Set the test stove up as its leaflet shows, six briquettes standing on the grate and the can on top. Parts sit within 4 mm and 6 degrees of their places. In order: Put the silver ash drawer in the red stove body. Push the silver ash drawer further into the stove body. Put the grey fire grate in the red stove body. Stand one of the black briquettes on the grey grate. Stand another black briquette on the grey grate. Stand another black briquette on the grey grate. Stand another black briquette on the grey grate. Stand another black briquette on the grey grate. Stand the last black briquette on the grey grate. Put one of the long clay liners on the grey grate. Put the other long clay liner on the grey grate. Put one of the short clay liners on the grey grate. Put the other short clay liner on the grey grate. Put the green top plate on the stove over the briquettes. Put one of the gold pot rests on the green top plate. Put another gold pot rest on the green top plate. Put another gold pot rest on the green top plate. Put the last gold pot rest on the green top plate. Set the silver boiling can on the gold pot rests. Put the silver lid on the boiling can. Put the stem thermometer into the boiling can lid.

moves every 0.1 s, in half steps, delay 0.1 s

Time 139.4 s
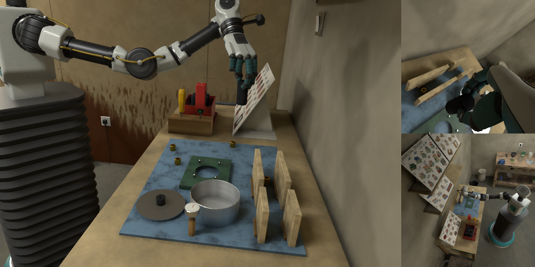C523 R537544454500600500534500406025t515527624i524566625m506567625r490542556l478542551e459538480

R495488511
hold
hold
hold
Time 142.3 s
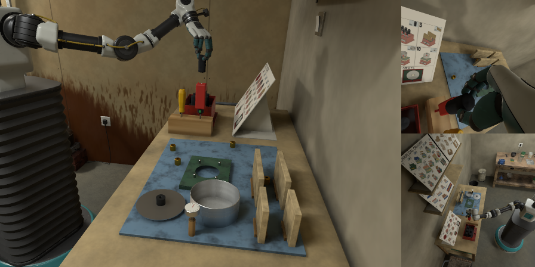C523 R506542554499600500564501423025t515527624i524566625m506567625r490542556l478542551e426535550

R469556565500508500500
R470574562500508500500
R471584556501508502500
R476592546501506502500
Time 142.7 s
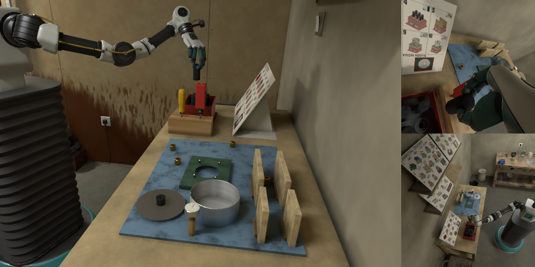C523 R500556568499600500560500420025t515527624i524566625m506567625r490542556l478542551e421543556

R481594535500504500500
R488590521500502500500
R491576508t500511497i499494499r500501500
R496556501
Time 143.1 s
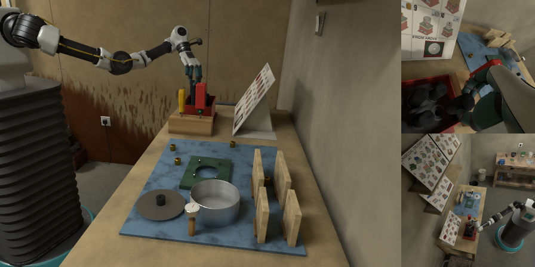C523 R498576575499600500558501418025t515527624i524566625m506567625r490542556l478542551e417552558

R497536499
R497516499
hold
hold
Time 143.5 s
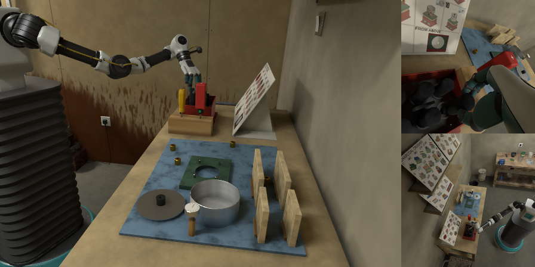C523 R498584575499600500558501418025t514527624i524566625m506568625r490543556l478542551e415556557

hold
hold
hold
R497494495
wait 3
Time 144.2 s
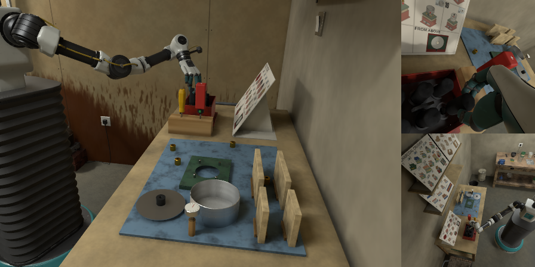C523 R497584575499600500558501418025t514527624i524566625m506568625r490543556l478542551e415556556

R496506501499502498500
R496518501
R496524501498500497500
R496524501
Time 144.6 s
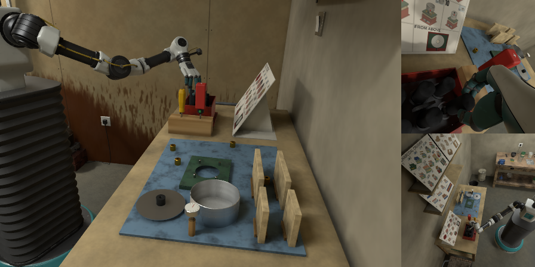C523 R497587575499600500557500418025t514527624i524566625m506568625r490543556l478542551e415557556

R496528501501500497500
R494530499
R496522498t502511497m500494498
R497514499
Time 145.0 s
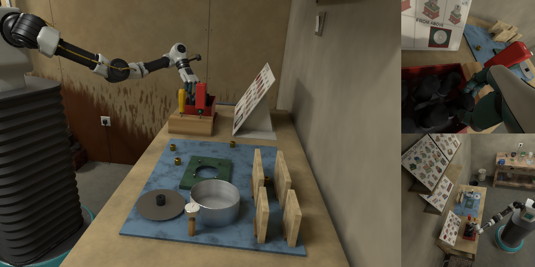C523 R497593575501600499557499418025t514527624i524566625m506568625r490543556l478542551e413560555

R497508499
R496506498
hold
hold
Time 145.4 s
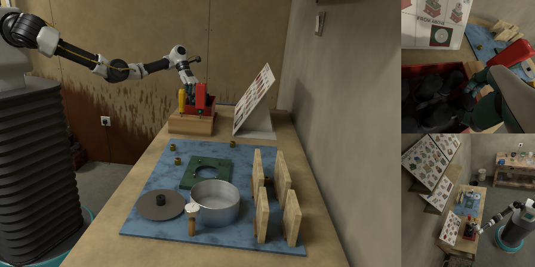C523 R497595575501600500557499418025t515526624i524566625m506567624r490543556l478542551e413560556

hold
R496492498
R496482498
R498482497
R496486498
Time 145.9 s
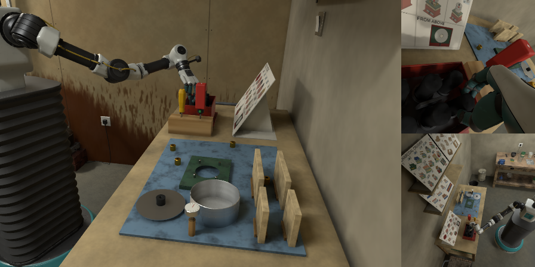C523 R497594575501600500557499418025t515526624i524566625m506567625r490543556l478542551e413560556

hold
hold
hold
hold
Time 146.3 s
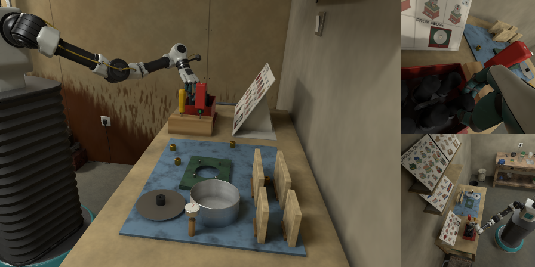C523 R497593575501600499557499418025t515526624i524566625m506567625r490543556l478542551e413560555

R497500499
R496504501502500499500
R496506501
R496506498
R496504498
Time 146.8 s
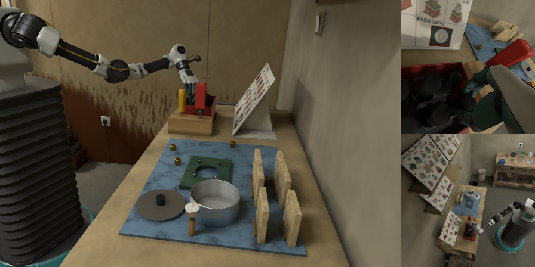C523 R497594575501600500557499418025t515526624i524566625m506567625r490543556l478542551e413561555

R496502498
R497500499
hold
hold
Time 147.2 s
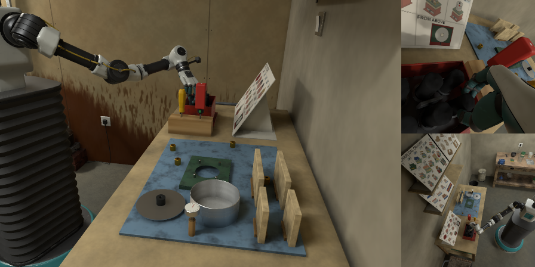C523 R497596575501600500557499418025t515526624i524566625m506567625r490543556l478542551e413561555

hold
Rt500506499i499497499m500498499
Rt500499500i500499500m500499500
Rt500498500i500502500m500502500
Rt500496500i500504500m500504500
Rt500495500i500508500m500506500r500499502l500499501
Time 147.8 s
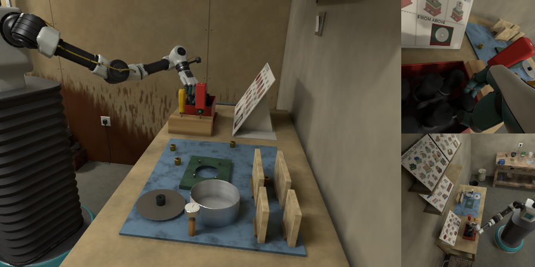C523 R497596575501600500557499418028t515524624i524567626m506567625r490543556l478542551e413561555

Rm500505500r500500504l501497503
Ri500504500r500499504l500499504
Rr500497504l501498504
R496484498r500497504l501499506
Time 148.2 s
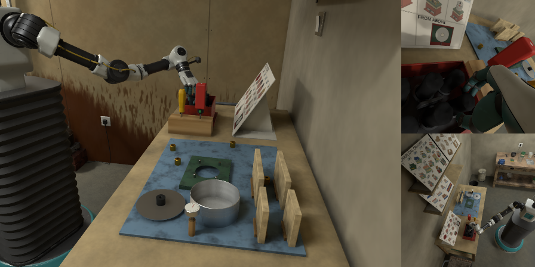C523 R497596575501600500557499418039t514520624i524574626m506573625r490542559l478540553e413561555

R496466498r500498504
R497442495500496500500r500500502
R496424491500492500500r500500502
R496410483500484500500
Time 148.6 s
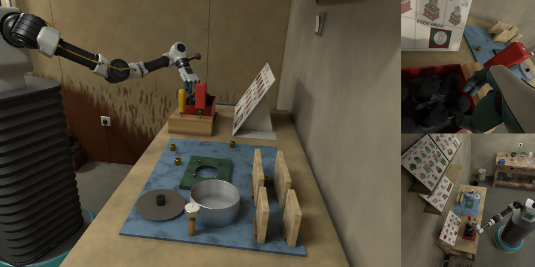C523 R497590575501600500558499419039t514519624i524574625m506574625r490539564l479539559e414560555

R497404475500476500500r500500502
R498406470500470500500r500501501
R499414467500468500500
R500424464500466500500
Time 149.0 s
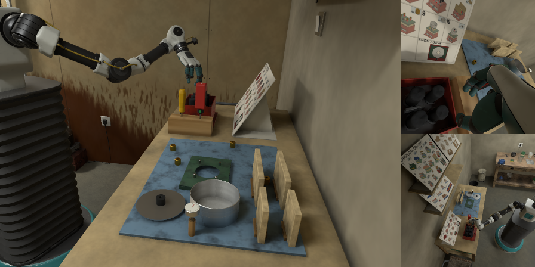C523 R497571570501600500570499429039t514519624i524574625m506574625r490540566l479539559e417558549

R498436465498466501500
R498450470498468501500
R497462475500472500500
R498472480500480500500
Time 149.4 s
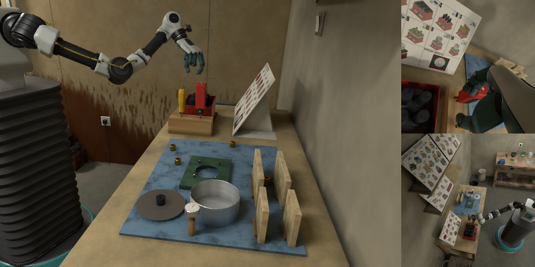C523 R498558563501600500586499448039t514519624i524574625m506574625r490540566l479539559e422556539

R497480485500486500500
R496488491501492502500
R497494495
hold
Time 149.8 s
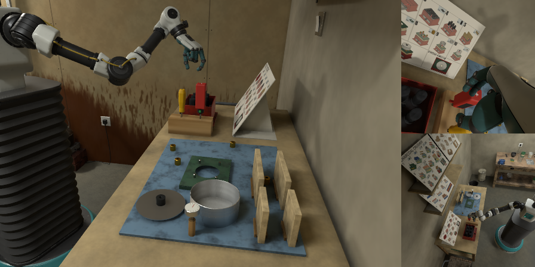C523 R498554560500600500591500459039t514519624i524574625m506574625r490540566l479539559e424555532

hold
hold
Rt500497501i500504501m500502501r500500501
Rt500487502i499514502m500510502r500498512l500499504
Rt500477501i498525500m499521502r498512541l500501526
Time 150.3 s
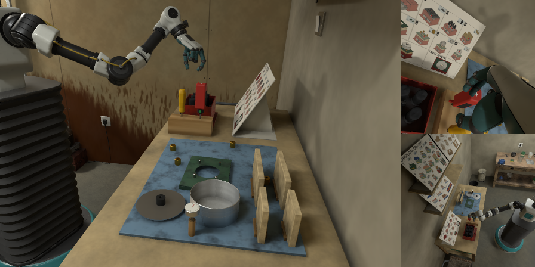C523 R498554560500600500591500459043t514518624i524576626m506575625r490540566l479539559e424555532

Rt501473498i498525498m498528500r495544554l497523546
Rt501480497m498523498r496567541l492558541
Ri499508498r499551517l492563518
Rr501528500l495543497
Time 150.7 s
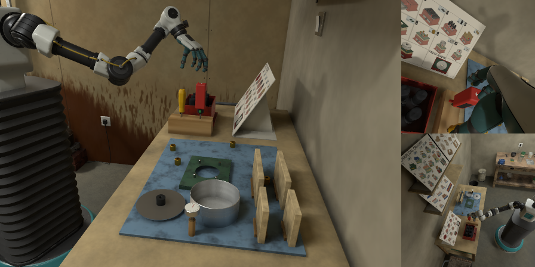C523 R498554560500600500591500459096t515490624i522604625m504604626r486589623l474575610e424555532

Rr501510498l501513495
Rl500506497
B499499500
B497497499
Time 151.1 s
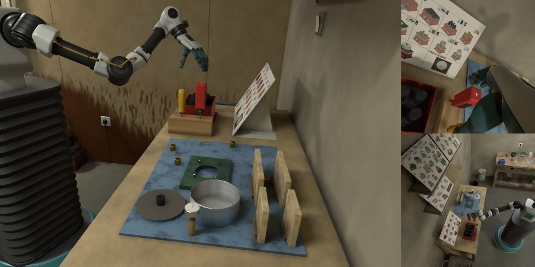C523 R498554560500600500591500459096t515488623i521606624m504606625r487606621l472603603e424555532

Rl500501499 B495493497
B492489496
R499496496 B489485495
B486481494
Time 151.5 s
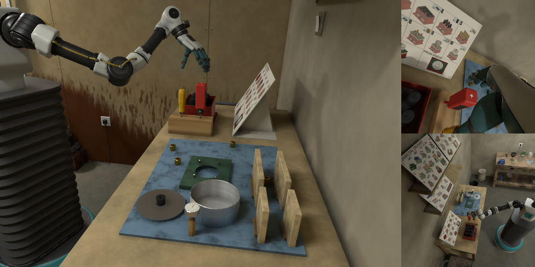C523 R500554554500600500591500458096t515487623i521606624m504606625r487607621l472602604e425555527

B484479492
B481476491
B479473491
B477470490
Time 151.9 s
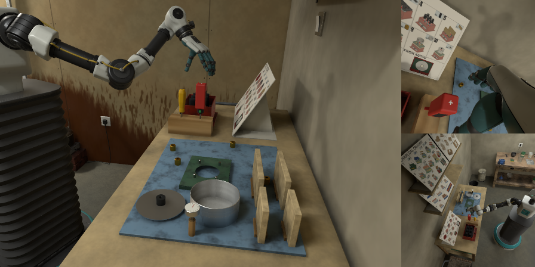C523 R505554538500600500590500456096t515488623i521606624m504606625r487607621l473601604e430555514

B476468489
B475467488
B474466488
B473465488
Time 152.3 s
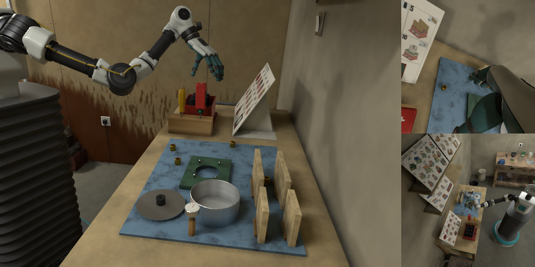C523 R512554515500600500588500453096t515488623i521606624m504606625r487607621l473601604e436555495

R494494502499498498500 B473464488
B474466488
B473466487
R497496502 B474466488
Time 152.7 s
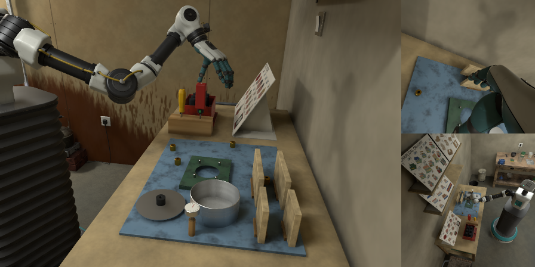C523 R519554490500600500587500450096t515488623i521606624m504606625r487607621l473601604e442555473

B475467489
B476469489
B478471490
B480474491
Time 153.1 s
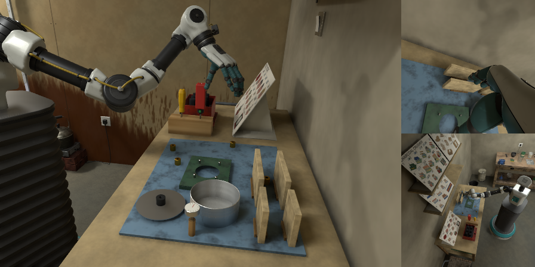C523 R524554467500600500585500447096t515488623i521606624m504606625r487607621l473601604e446555452

B483477492
B485480493
B487483494
B490487495
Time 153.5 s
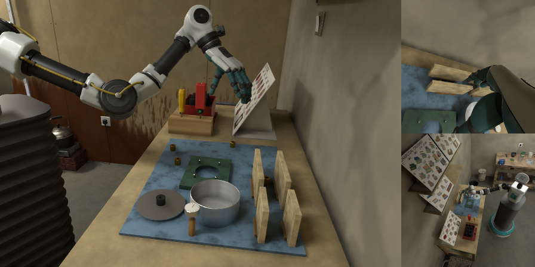C523 R527554451501600500584500445096t515488623i521606624m504606625r487607621l473601604e450555436

B493491496
B495494498
hold
hold
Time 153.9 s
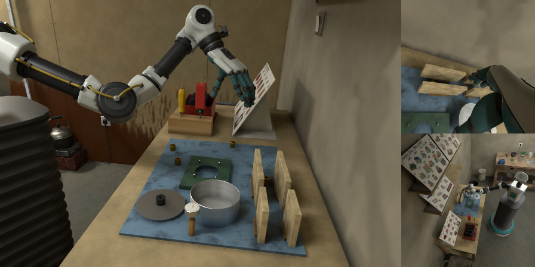C523 R528554444501600500583500445096t515488623i521606624m504606625r487607621l473601604e451555429

hold
R508498494500494500500t500507501i500494501m500492500r500492500l500493503
R518502488500486500500t500512501i500488501m500487500r500487500l500489505
R522506483500482500500t500516501i500486500m500487500r500488500l500488504
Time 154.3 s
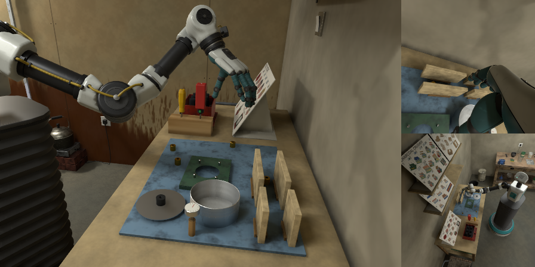C523 R530554444500600500585500447096t515491624i521602625m504602625r487602621l473596606e451555429

R522512483500482500500t500513500i500489500m500487500r500488500l500487502
R523516487500482500500t500513500i500488500m500488500r500487500l500488500
R523518487502482499500t500513500i500487500m500488500r500488500l500489500
R523522487502482499500t500513500i500488500m500488500r500488500l500490500
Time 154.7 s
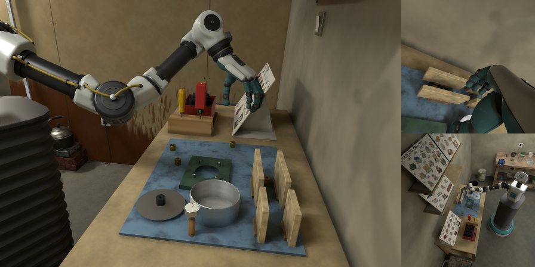C523 R535558441500600500591500459062t515508624i521585625m504586625r487586621l473579609e451554423

R521526485500484500500t500511500i500488500m500488500r500488500l500495500
R521528485500484500500t500510500i500490500m500488500r500489500l500496500
R521530485499482498500t500503500i500495500m500495500r500495500
R523532487501482497500t500502500i500497500m500496500r500496500
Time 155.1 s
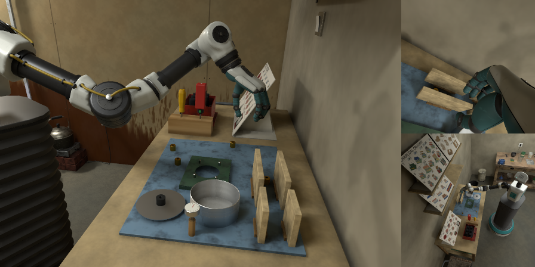C523 R541565438499600500596500471034t515522624i521571625m504571625r487572621l473572609e451553418

R523536487502484499500t500499500m499500500
R520538486500484500500t500504500i500497500m500499500
R518542488500484500500t500503500i500499500m500499500
R516542489499486498500t500504500i500498500
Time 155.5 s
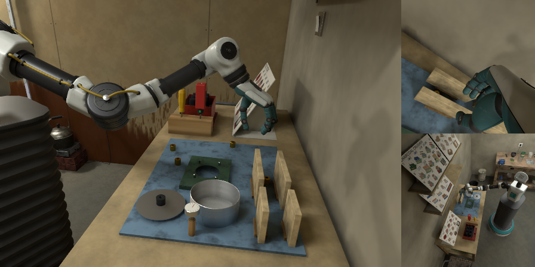C523 R546573435499600500599501483031t515523624i521568625m504570625r487569621l473571609e450553415

R515542490501488497500t500501500i500501500
R512544492502490499500
R509546492500492500500i500501500
R504544495500494500500
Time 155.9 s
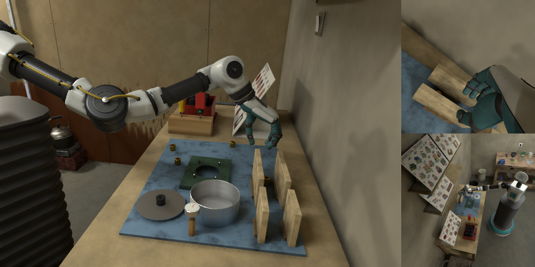C523 R550584433500600500600500492028t515525624i521569625m504569625r487569621l473571609e449555414

R501538497499496498500
R499522498
hold
hold
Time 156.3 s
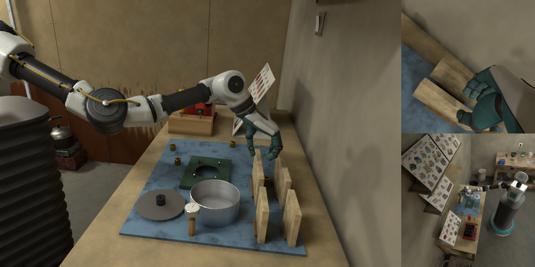C523 R551591432500600499600500494028t515525624i521569625m504569625r487569621l473571609e448557415

hold
R494518499
R494538499502498499500
R496544501
R497530499500500500500
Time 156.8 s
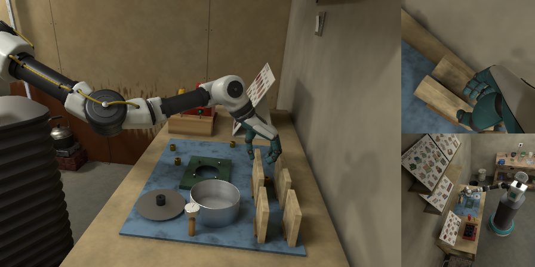C523 R551595432500600500600500495028t515525624i521569625m504569625r487569621l473571609e447558415

R497514499
R496502501
hold
hold
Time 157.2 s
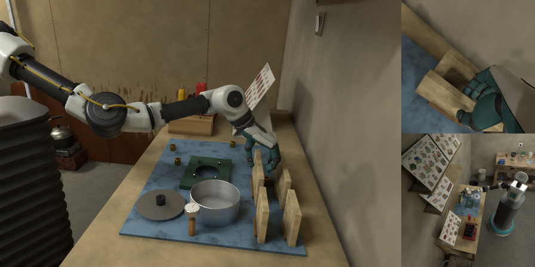C523 R551600432500600500600500495028t515525624i521569625m504569625r487569621l473571609e447560417

Rt500505500i500495500m500496500r500495500l500495500
hold
Ri500495500m500495500r500495500l500495500
Rt499504500i500495500m500495500r500495500l500495500
